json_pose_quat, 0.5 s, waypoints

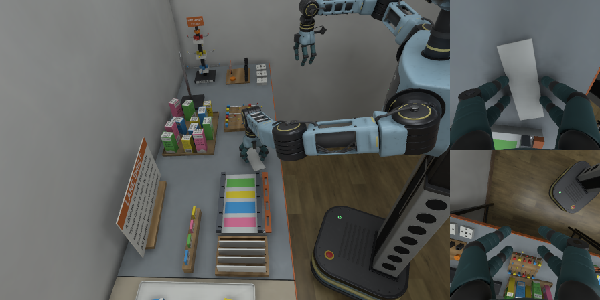R 480 -335 1056, 0 0 -100, -68 73 0, 41, tips 19 -29 131, 19 29 131, -19 29 131, -19 -29 131. L 543 108 815, 0 0 -100, -84 -54 0, 49, tips 18 32 131, 19 -33 131, -19 -33 131, -19 33 131. Base. Camera 184 827 1656, 41 -59 -70, -87 -47 -12
{"right": {"position": [0.480, -0.335, 1.056], "rotation": [0.001, -0.364, 0.931, 0.000], "gripper": 0.041, "thumb": [0.019, -0.029, 0.131], "index": [0.019, 0.029, 0.131], "middle": [-0.019, 0.029, 0.131], "ring": [-0.019, -0.029, 0.131]}, "left": {"position": [0.543, 0.108, 0.815], "rotation": [0.003, -0.877, 0.480, 0.000], "gripper": 0.049, "thumb": [0.018, 0.032, 0.131], "index": [0.019, -0.033, 0.131], "middle": [-0.019, -0.033, 0.131], "ring": [-0.019, 0.033, 0.131]}, "base": [0.000, 0.000, 0.000]}

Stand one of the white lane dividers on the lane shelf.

{"right": {"gripper": 0.042, "index": [0.019, 0.029, 0.132], "middle": [-0.019, 0.029, 0.132], "ring": [-0.019, -0.029, 0.132]}, "left": {"position": [0.523, 0.099, 0.816], "rotation": [0.000, -0.824, 0.566, 0.000], "gripper": 0.048, "thumb": [0.018, 0.033, 0.131], "index": [0.019, -0.032, 0.131], "ring": [-0.019, 0.032, 0.130]}}
